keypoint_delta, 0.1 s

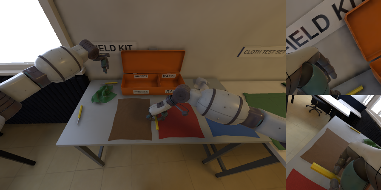R 83 586 355, 0 100 0, -100 0 0, 2, tips 24 41 133, 27 72 135, 9 55 81. L -300 444 741, -1 100 10, 8 10 -99, 32, tips 22 -32 153, 29 -84 155, 6 -84 154. Base. Head 0 45. Camera 1447, 0 71 71, 100 0 0

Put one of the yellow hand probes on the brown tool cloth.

R498500500496499500505499500t501503499i500497499m500500500 L500500500500500505500501496t500500500i500500500m500501500 B500500500
